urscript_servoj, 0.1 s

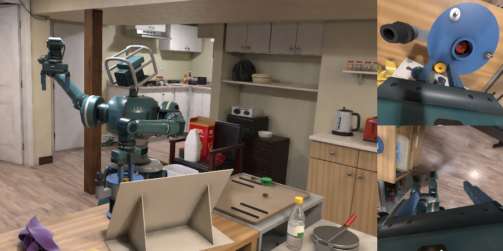R joints 0 134 40 98 -36 111 -144, 297 -292 467, 0 0 -100, 0 -100 0, 110. L joints 93 19 -83 47 -93 97 -93, 623 192 173, 0 -1 -100, -86 51 -1, 35. Torso joints 411. Base. Camera 1947 684 652, -97 -19 -18, -20 98 5
servoj([-0.0084, 2.3434, 0.7049, 1.7034, -0.6318, 1.9403, -2.5202]) # right
rq_move(0) # right
servoj([1.6215, 0.3369, -1.4571, 0.8157, -1.6189, 1.6918, -1.6298]) # left
rq_move(173) # left
set_torso([0.411])
set_base([0.000, 0.000, 0.0000])

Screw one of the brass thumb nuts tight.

servoj([1.6209, 0.3366, -1.4534, 0.8165, -1.6235, 1.6955, -1.1580]) # left
